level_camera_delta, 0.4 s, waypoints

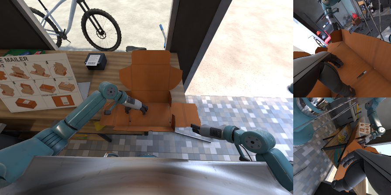R 282 558 169, 16 88 45, -98 8 19, 56, tips 15 11 124, 21 82 125, 4 82 125. L -62 577 269, 1 100 1, -100 1 2, 78, tips 15 1 124, 21 -92 125, 4 -93 125. Base. Head 1 57. Camera 593, 0 84 54, 100 0 0

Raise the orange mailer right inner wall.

R510558487521511485501t500500500i500500500m499500499 L497509499500500501498t500498500i500499500m500500501 B500500500
